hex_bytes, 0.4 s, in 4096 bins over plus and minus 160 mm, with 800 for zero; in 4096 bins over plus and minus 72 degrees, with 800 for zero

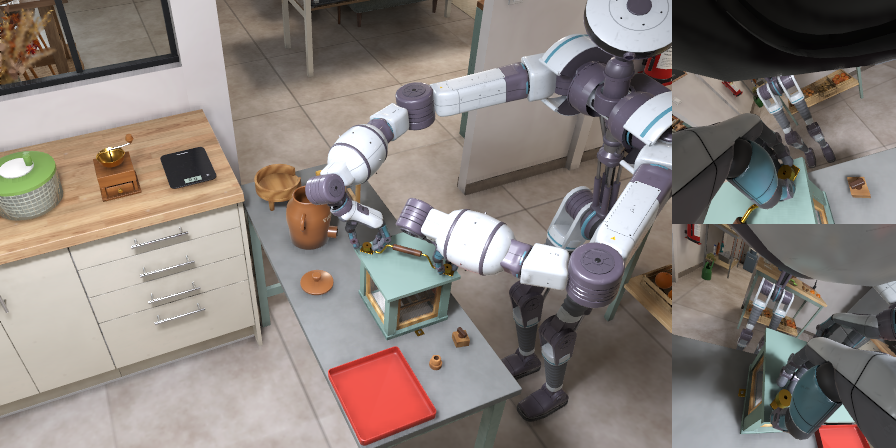R 74 1289 1376, 0 100 1, 100 0 -2, 35, tips 22 29 153, 34 86 154, 9 84 154. L 299 1289 1281, 1 100 -1, -81 0 -59, 20, tips 22 -38 153, 34 -77 155, 9 -79 153. Base. Camera 1514, -1 66 75, 100 1 0

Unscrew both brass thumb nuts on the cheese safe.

80A8088057F6801D15B427D882A8007FF7ED8067FD80C80E8128047FF7FE7FC2E1FAE80C7947D27F78427E07FD82A7E8800804803
